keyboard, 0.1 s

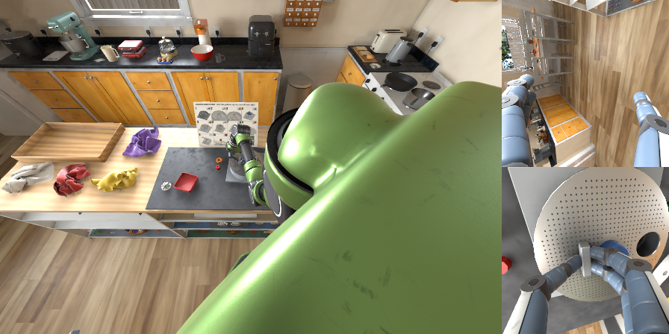R -70 829 618, 21 98 -1, 98 -21 -5, 7, tips 0 -11 145, 12 13 146, -12 12 147. L -544 656 -179, -82 57 9, 57 82 -6, 126, tips 0 75 145, 12 -74 147, -12 -74 147. Base. Head -54 56. Camera 922, 0 83 56, 100 0 0

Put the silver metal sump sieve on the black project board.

R> x7 thumb 0 -2 1 index 0 2 1 middle 0 2 1
